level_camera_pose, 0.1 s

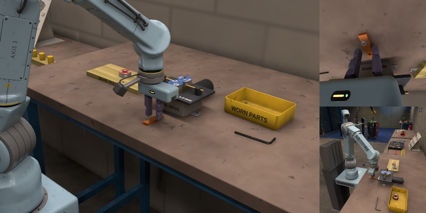R -14 454 931, 0 100 0, -75 0 66, 25. Camera 478, 1 43 90, 100 -2 0
R496614483500600500425500566025

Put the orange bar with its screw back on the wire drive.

R497616483501600501425500566025
